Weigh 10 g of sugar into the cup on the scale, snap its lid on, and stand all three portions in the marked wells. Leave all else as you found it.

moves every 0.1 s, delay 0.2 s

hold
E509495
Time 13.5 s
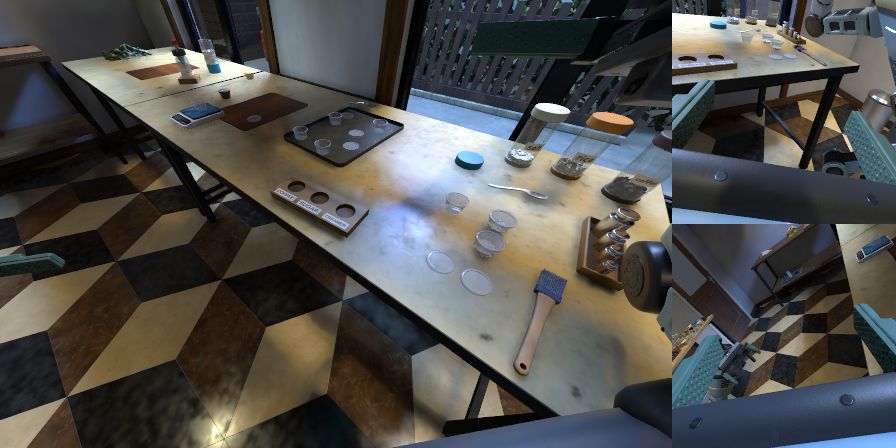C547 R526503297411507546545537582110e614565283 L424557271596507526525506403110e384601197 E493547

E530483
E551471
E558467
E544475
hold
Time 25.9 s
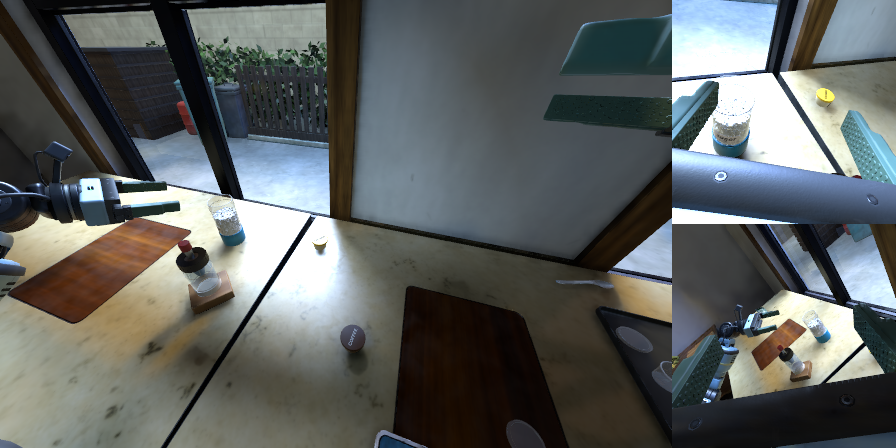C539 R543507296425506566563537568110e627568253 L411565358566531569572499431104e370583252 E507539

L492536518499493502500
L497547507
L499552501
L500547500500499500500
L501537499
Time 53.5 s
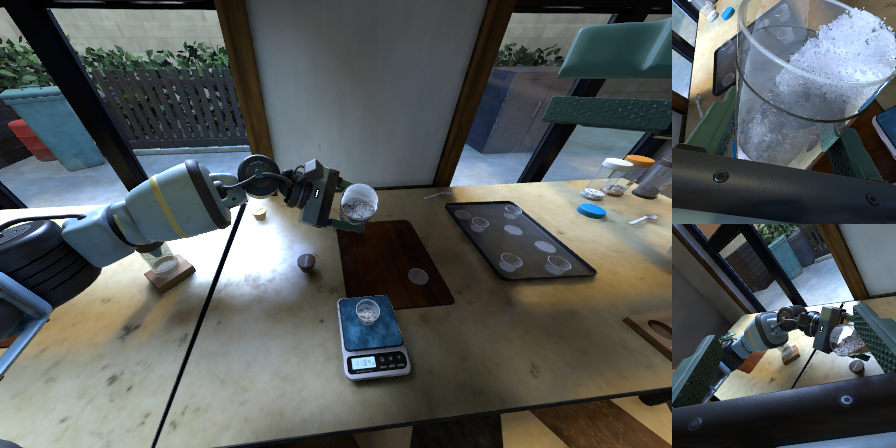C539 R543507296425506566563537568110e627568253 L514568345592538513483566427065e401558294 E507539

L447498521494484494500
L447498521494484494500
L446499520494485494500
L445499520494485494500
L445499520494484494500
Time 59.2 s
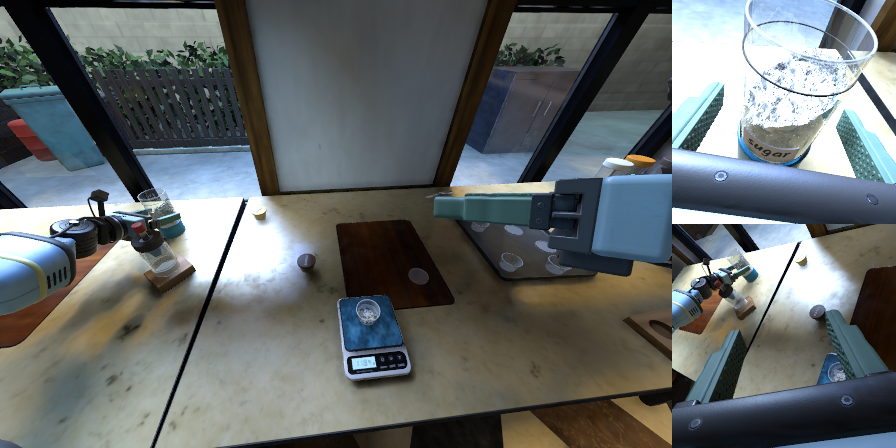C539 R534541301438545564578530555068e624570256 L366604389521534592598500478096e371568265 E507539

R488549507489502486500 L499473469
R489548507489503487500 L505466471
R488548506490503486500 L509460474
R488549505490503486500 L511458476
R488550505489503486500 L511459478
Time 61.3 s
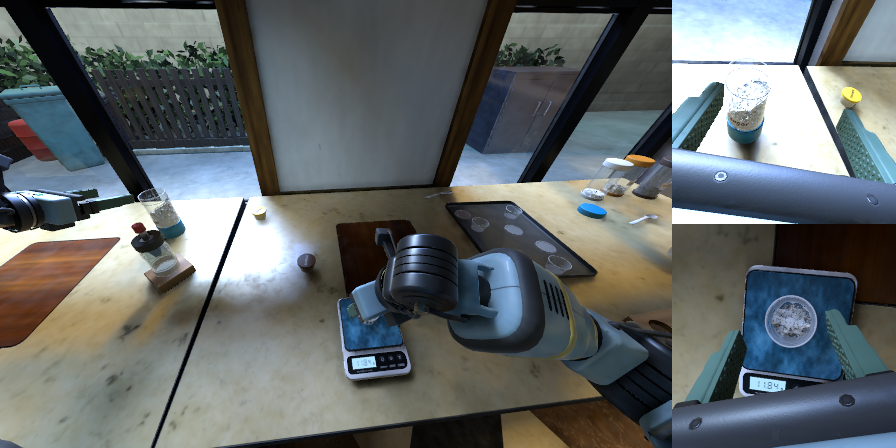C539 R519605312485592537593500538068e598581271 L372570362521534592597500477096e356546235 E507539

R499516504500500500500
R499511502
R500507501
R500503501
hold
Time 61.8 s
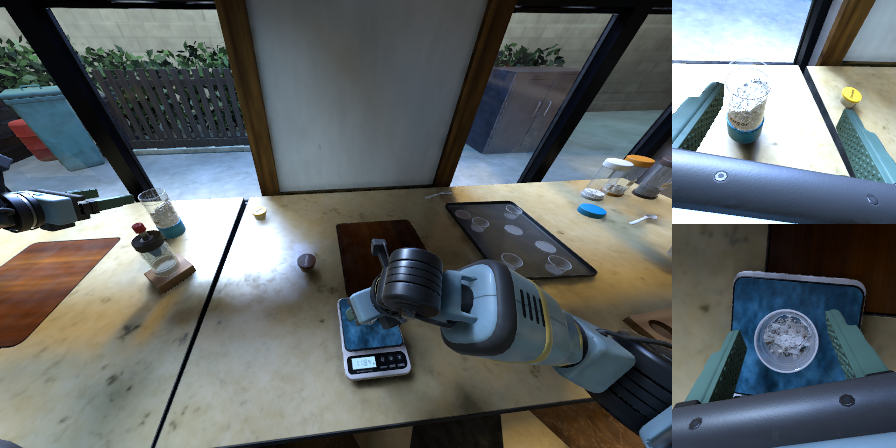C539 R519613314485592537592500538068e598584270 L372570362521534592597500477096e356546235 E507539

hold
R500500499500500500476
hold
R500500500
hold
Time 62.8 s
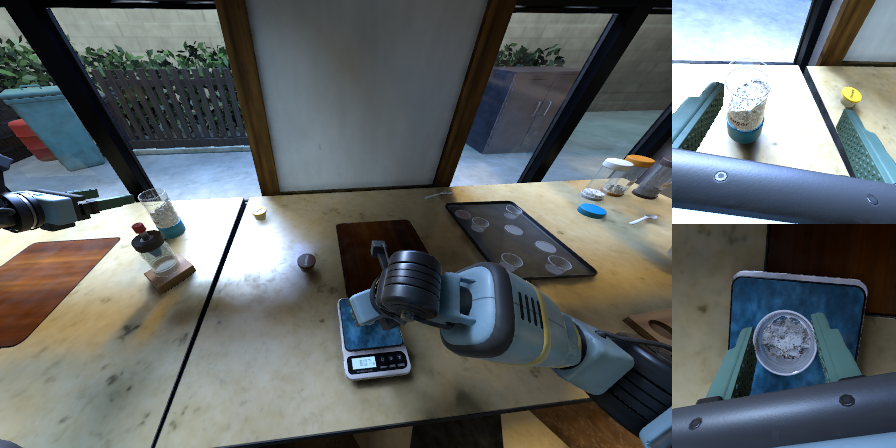C539 R519613314485592537592500538045e598584270 L372570362521534592597500477096e356546235 E507539

R504486500 L528503494493499501500
R509482501500501500500 L536503492491499501500
R518479501500503500500 L543503492489498502500
R528477501500505500500 L547503491488497502500
R533476501500506500500 L551503490487497502500
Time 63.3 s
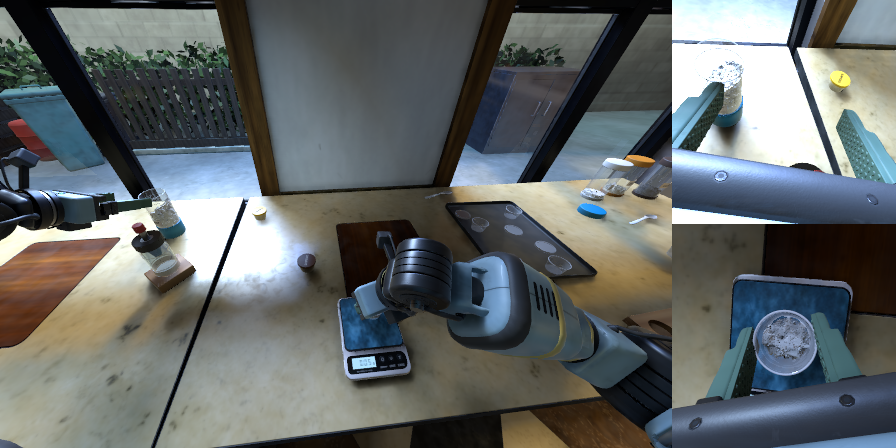C539 R523606314485591538593500536046e601580270 L388572359519547586598500479096e356546238 E507539

R534477501500505500500 L553503489487498502500
R529482500499504499500 L553503488486498503500e511506534
R519488500499503499500 L552503488486498503500e514503537
R510493501500502500500 L551506489487498502500e519503541
L550513489487498502500e521505540
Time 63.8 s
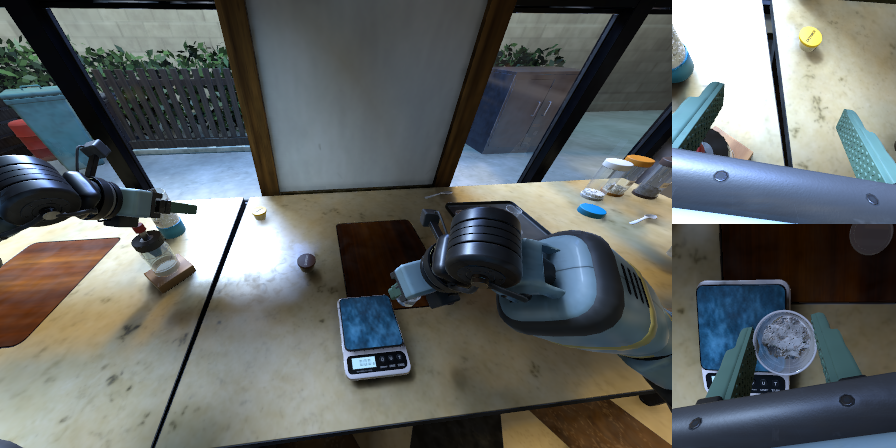C539 R538595314489592538596500528046e611574266 L416574353513567573599499484096e362550254 E507539

R501500500 L547520489488498502500e524507539
L544527490489498502500e524508535
L541532490489498502500
L539531491490498502500
L532527492491499501500
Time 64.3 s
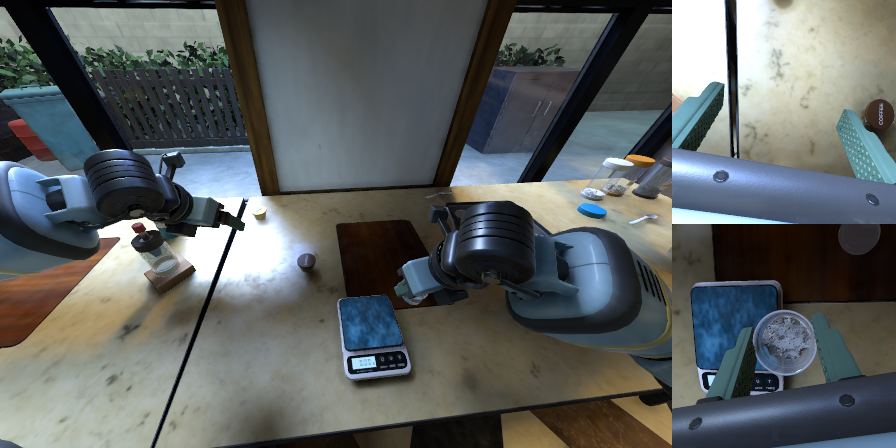C539 R540594315489592538596500527046e612574266 L441585347507582557599500488096e374553273 E507539

L522519494494499501500
L511510497497500500500
L504504499
hold
L501500500500500500500
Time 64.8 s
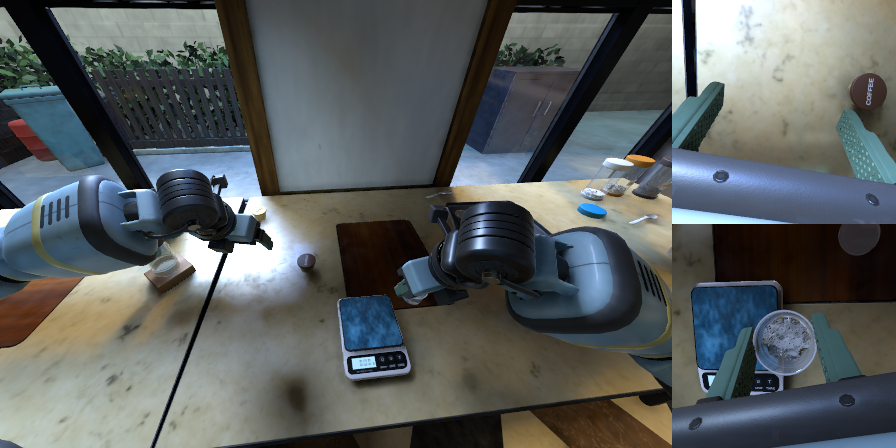C539 R540594315489592538596500528046e612574266 L451594345505587549599500489096e382557281 E507539

hold
hold
B501498498
B503492492
B505484483
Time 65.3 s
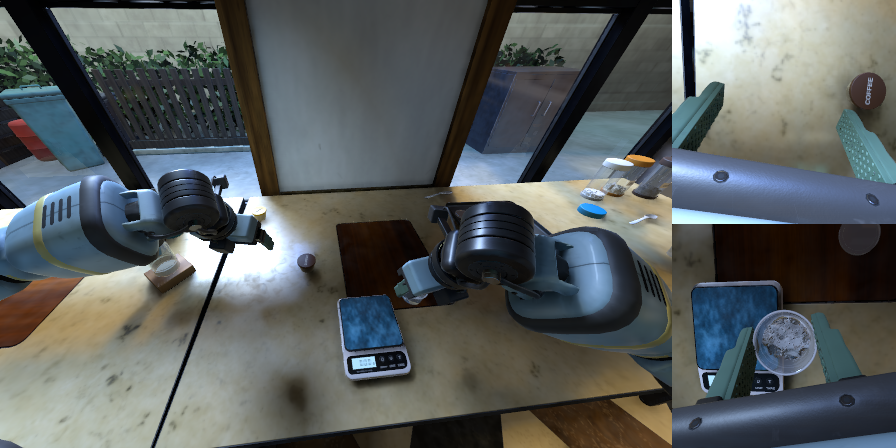C539 R540594315489592538596500527046e612574266 L452594345506587549599500489096e382557281 E507539

L502499500 B507476476
B508471471
B509469469
B510469468
B509470470
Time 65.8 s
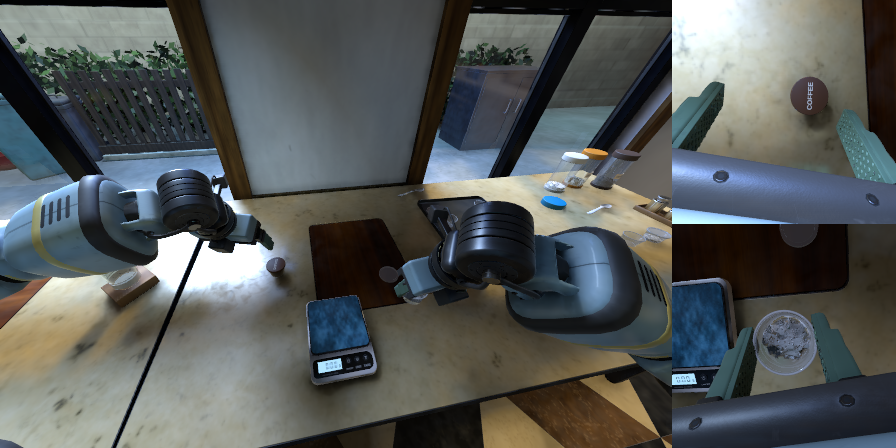C539 R540594315489592538596500527046e612574266 L451594345505587549599500489096e382557281 E507539

B508474474
B506481480
B503489488
hold
hold
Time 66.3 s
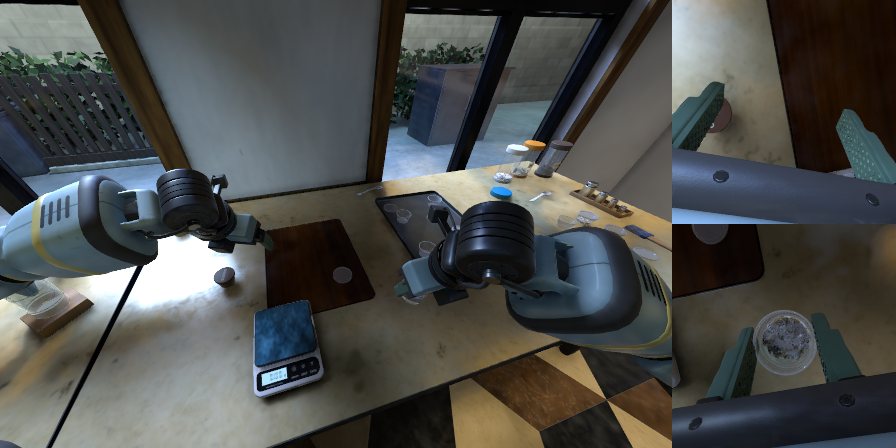C539 R539594315488592538596501528046e611574266 L451594345505587549599500489096e381557280 E507539

hold
hold
hold
hold
hold
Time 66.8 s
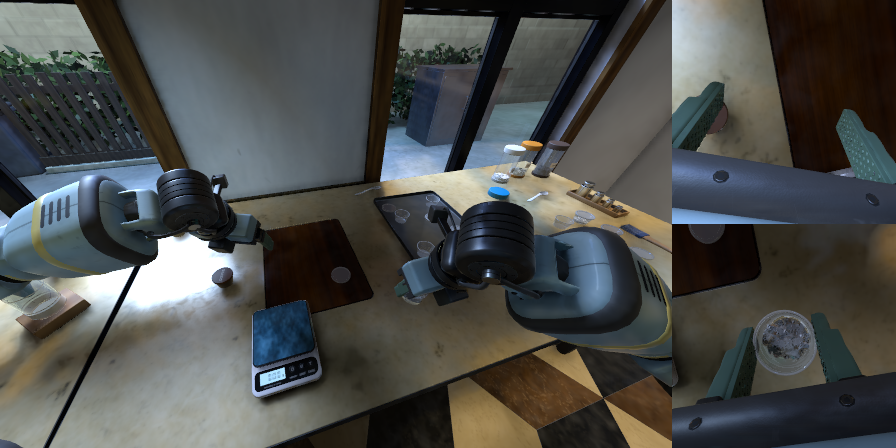C539 R540594315489592538596500528046e612574266 L451594345505587549599500489096e382557281 E507539

E495500
E476500
E447500
E422500
E414500
E429500
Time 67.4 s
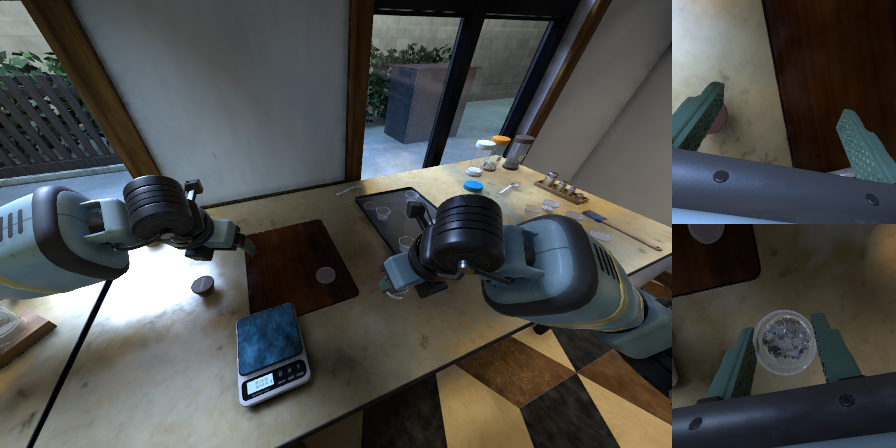C539 R524594320482592536590500544046e604574284 L432594334497587549600500507096e374557259 E497539

hold
hold
hold
hold
hold
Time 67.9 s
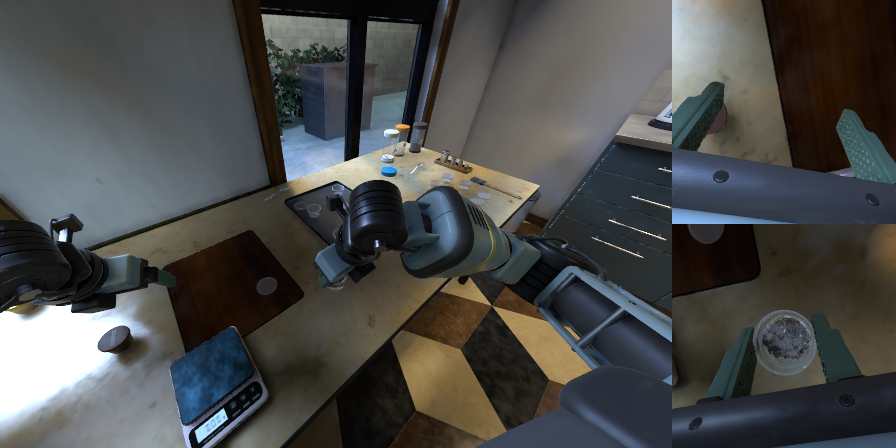C539 R501594322474592531576500564046e587574307 L408594314485587547595500531096e370557227 E483539

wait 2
R502505504500501500500
R505511509500503500500
R510520516500506500500
R515528522500509500500
R517533526500510500500
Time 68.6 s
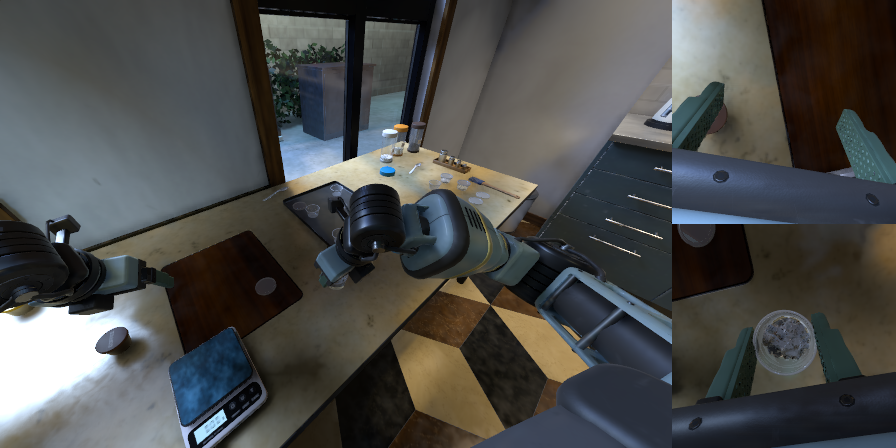C539 R503599326476592532579500561046e589576306 L408594313485587547595500531096e370557226 E483539

R517534527501510500500
R514532522501508500500
R510527516500506500500
R505521509
R502515503
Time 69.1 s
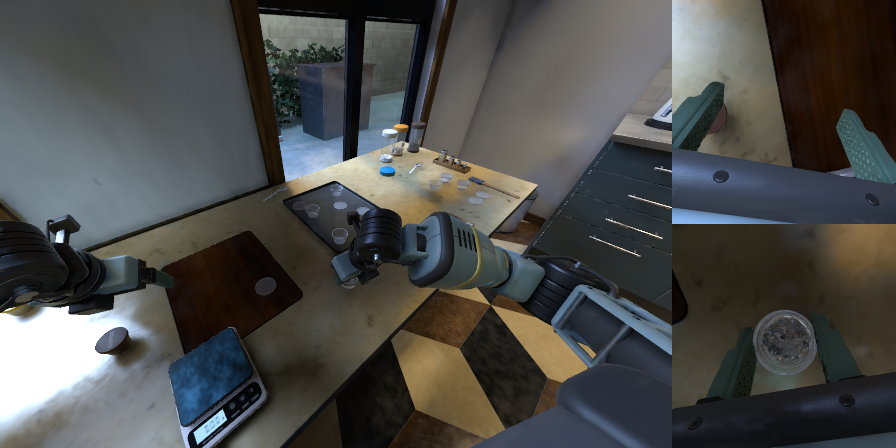C539 R511617339481592535588500547046e595582301 L408594313485587547595500531096e370557226 E483539

R500510500
R500506499
hold
hold
R500501500500500500518
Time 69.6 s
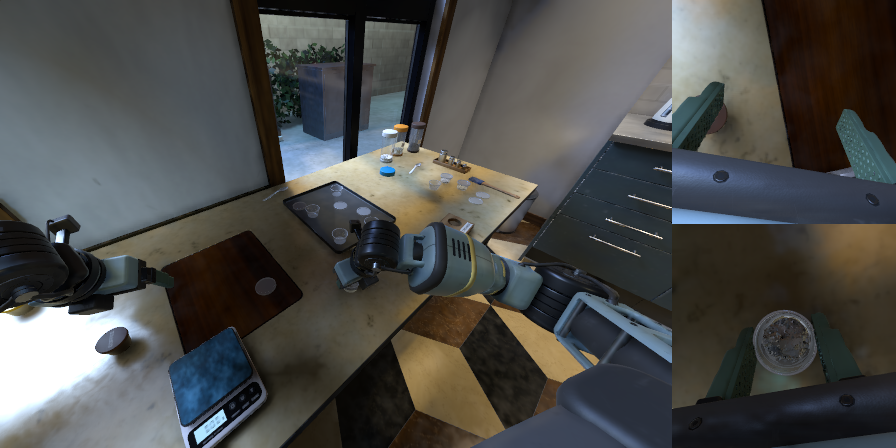C539 R511621339481592536588500547046e596584300 L408594313485587547595500531096e370557226 E483539

hold
hold
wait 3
R500496500
R500490500
R496483500500500500504
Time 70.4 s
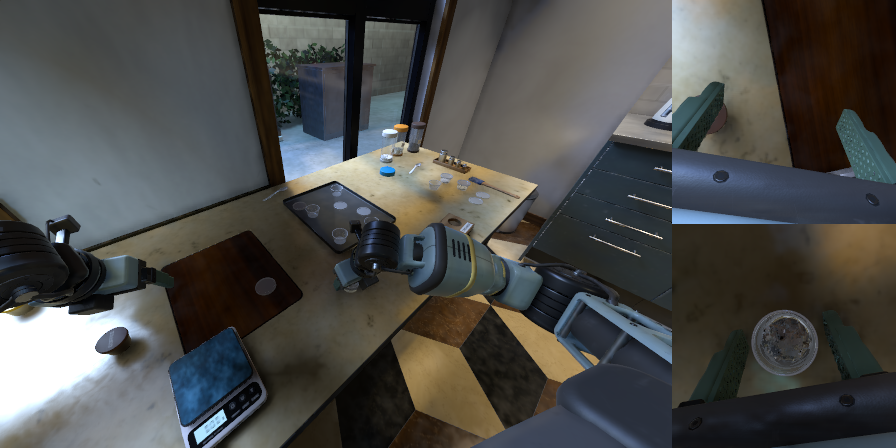C539 R511621339481592536588500547064e596584300 L408594313485587547595500531096e370557226 E483539

R489478500500499500500
R476480499501496500500
R461488499501493500500
R450495498500492501500
R447498498501491501500
